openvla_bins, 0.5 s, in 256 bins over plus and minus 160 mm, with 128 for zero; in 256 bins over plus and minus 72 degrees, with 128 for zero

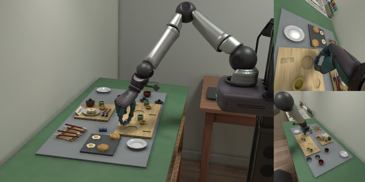R -51 130 1487, -8 91 40, -71 23 -66, 19, tips 15 23 124, 15 69 125, 6 45 65, -10 42 58, -22 41 53. Base. Camera 689, 3 -94 -34

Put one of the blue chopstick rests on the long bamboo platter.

141 130 123 127 143 132 10 128 128 128 128 128 128 128 128 128 128 128 128 128 128 128 128 128 128
